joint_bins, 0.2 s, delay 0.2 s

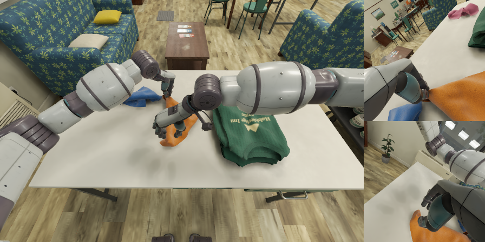R joints 103 42 -99 125 77 -42 -5, 488 49 904, -1 4 -100, 3 100 4, 31, tips 22 32 153, 30 83 154, 6 83 154. L joints 76 35 -60 96 48 -68 24, 775 77 856, -7 4 -100, -88 47 8, 0, tips 21 -47 153, 30 -63 155, 6 -61 154. Torso joints 473. Base. Head 0 55. Camera 192 0 1423, 57 0 -82, 0 -100 0

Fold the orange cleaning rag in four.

126 132 130 134 100 119 170 66 128 128 128 128 128 128 128 128 128 128 129 128 127 132 130 121 0 128 128 128 128 128 128 128 128 128 129 128 128 128 128 128
